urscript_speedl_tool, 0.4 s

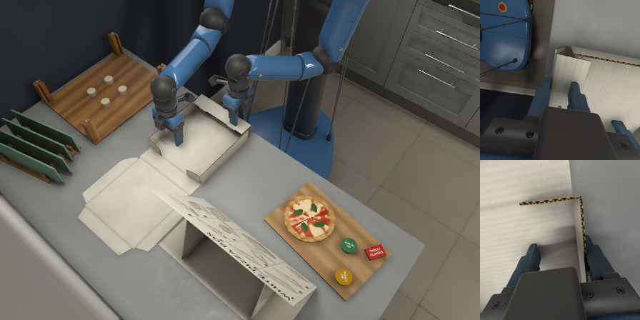R -248 1093 841, -5 100 -2, -78 -3 63, 66. L -21 1048 879, -2 100 -2, -64 -3 -77, 30. Base. Camera 1109, -1 83 56, 100 1 0

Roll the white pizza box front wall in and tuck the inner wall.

speedl(in_tool([0.000, 0.000, 0.000, 0.00, 0.00, 0.00]), a=5) # right
rq_move(76) # right
speedl(in_tool([0.000, 0.000, 0.006, -0.53, 0.02, 0.00]), a=5) # left
rq_move(146) # left
set_base([0.000, 0.000, 0.000])
